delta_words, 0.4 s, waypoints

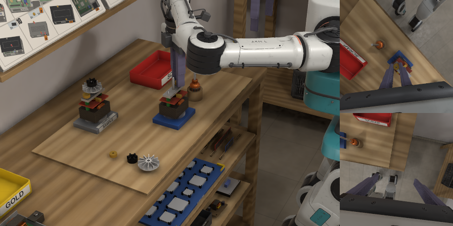R 283 750 1736, 0 100 0, 46 0 89, 128. L 4 829 1480, 0 100 0, 41 0 -91, 20. Base. Camera 955, -1 54 84, 100 3 0

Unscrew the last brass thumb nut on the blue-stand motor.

R right 0 L right 0 ccw 51 close 9 B500500500
